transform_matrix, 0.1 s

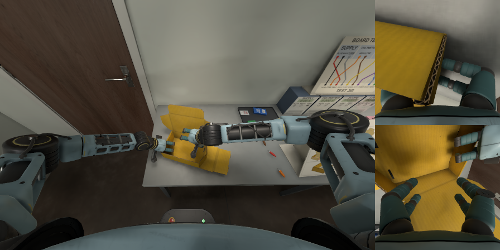R 468 -14 904, 45 32 -83, 18 88 43, 72, tips 19 -44 131, 19 44 131, -19 44 131, -19 -44 131. L 484 111 779, 30 -45 -84, 29 88 -38, 5, tips 19 12 108, 19 -9 107, -19 -13 109, -19 7 109. Base. Head 0 52. Camera 129 1 1453, 61 0 -79, 0 -100 0
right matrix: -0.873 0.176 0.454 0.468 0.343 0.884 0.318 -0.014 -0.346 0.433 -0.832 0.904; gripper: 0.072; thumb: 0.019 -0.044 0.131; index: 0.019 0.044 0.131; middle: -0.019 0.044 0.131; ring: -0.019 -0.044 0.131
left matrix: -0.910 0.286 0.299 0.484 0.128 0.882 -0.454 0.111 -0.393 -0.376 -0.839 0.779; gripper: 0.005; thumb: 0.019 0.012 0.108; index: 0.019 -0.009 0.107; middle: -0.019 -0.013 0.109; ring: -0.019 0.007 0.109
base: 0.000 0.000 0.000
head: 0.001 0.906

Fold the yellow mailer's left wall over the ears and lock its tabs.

right matrix: -0.905 0.112 0.411 0.440 0.202 0.963 0.181 -0.077 -0.375 0.247 -0.894 0.899; gripper: 0.073; thumb: 0.019 -0.044 0.132; middle: -0.019 0.045 0.131
left matrix: -0.917 0.235 0.323 0.476 0.076 0.896 -0.437 0.110 -0.392 -0.376 -0.839 0.778; gripper: 0.000; thumb: 0.019 0.007 0.104; index: 0.019 -0.001 0.102; middle: -0.019 -0.003 0.101; ring: -0.019 -0.002 0.101
head: 0.003 0.906
